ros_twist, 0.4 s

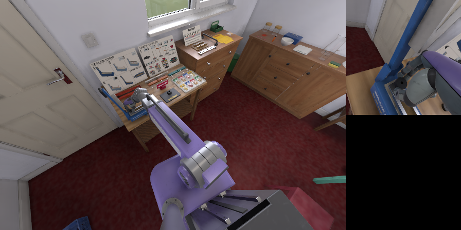R 632 217 98, -5 12 -99, 69 72 5, 22, tips 15 29 122, 23 65 123, 7 66 122, -8 29 70, -17 31 62. Base. Camera 19 142 831, 49 -23 -84, -43 -90 0

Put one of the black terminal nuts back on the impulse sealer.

twist: {linear: {x: 0.001, y: -0.001, z: -0.014}, angular: {x: -0.01, y: 0.00, z: 0.26}}
gripper: {position: 0.007}
thumb: {thumb_x: 0.001, thumb_y: 0.009, thumb_z: -0.003}
index: {index_x: -0.001, index_y: -0.003, index_z: -0.001}
middle: {middle_x: -0.001, middle_y: -0.006, middle_z: -0.001}
ring: {ring_x: 0.000, ring_y: 0.000, ring_z: -0.009}
little: {little_x: 0.000, little_y: 0.000, little_z: -0.009}
cmd_vel: {linear: {x: 0.000, y: 0.000}, angular: {z: 0.000}}
